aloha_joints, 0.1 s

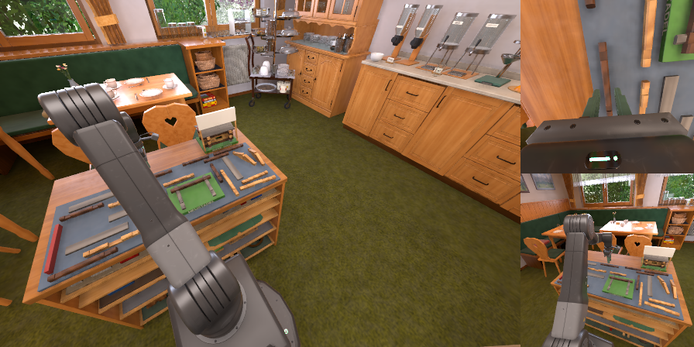R joints -12 53 57 0 70 103, 696 67 837, 0 0 -100, -100 1 0, 26. Torso joints 357. Base. Camera -98 -43 1402, 61 -38 -70, -53 -85 0
[-0.208, 0.930, 0.996, -0.002, 1.217, 1.792, 0.24, 0.357, 0.000, 0.000, 0.000]

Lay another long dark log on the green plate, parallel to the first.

[-0.211, 0.950, 0.996, 0.000, 1.192, 1.794, 0.24, 0.357, 0.000, 0.000, 0.000]
